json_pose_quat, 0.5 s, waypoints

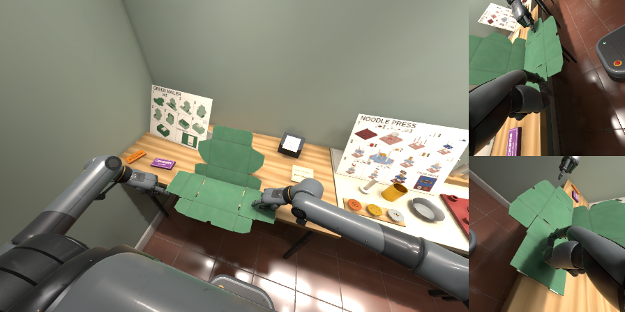R 452 -24 814, 10 -2 -99, 6 100 -1, 0, tips 36 77 94, 30 112 120, 6 40 65, -13 38 60. L 351 471 850, 14 14 -98, -39 92 8, 0, tips 35 -78 94, 30 -111 121, 6 -40 65, -13 -38 60. Head 18 47. Camera 125 24 1454, 65 21 -73, 31 -95 0
{"right": {"position": [0.452, -0.024, 0.814], "rotation": [0.050, 0.028, 0.998, -0.008], "gripper": 0.000, "thumb": [0.036, 0.077, 0.094], "index": [0.030, 0.112, 0.120], "middle": [0.006, 0.040, 0.065], "ring": [-0.013, 0.038, 0.060]}, "left": {"position": [0.351, 0.471, 0.850], "rotation": [0.081, -0.195, 0.976, 0.056], "gripper": 0.000, "thumb": [0.035, -0.078, 0.094], "index": [0.030, -0.111, 0.121], "middle": [0.006, -0.040, 0.065], "ring": [-0.013, -0.038, 0.060]}, "head": [0.312, 0.820]}

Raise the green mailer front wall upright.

{"right": {"position": [0.447, -0.001, 0.833], "rotation": [0.054, 0.077, 0.995, -0.027], "index": [0.029, 0.102, 0.123]}, "left": {"position": [0.334, 0.434, 0.836], "rotation": [0.153, -0.198, 0.967, 0.045], "index": [0.029, -0.111, 0.121], "middle": [0.006, -0.041, 0.065]}}
